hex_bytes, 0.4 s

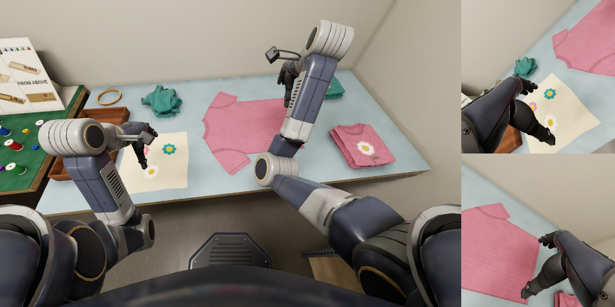R 181 381 485, 0 100 0, 0 0 100, 96, tips 15 -12 123, 21 106 124, 4 106 125, -13 107 122, -28 104 102. L -256 445 294, 0 100 0, 0 0 -100, 96, tips 15 12 123, 21 -106 124, 4 -106 125, -13 -107 122, -28 -104 102. Base. Head 0 58. Camera 630, 0 85 53, 100 0 0

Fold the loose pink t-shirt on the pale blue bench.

7FB7FF8008008008000008008008008008008008008008008008008008008008008067FF7FF800800800000800800800800800800800800800800800800800800800CEE51B8DF800800
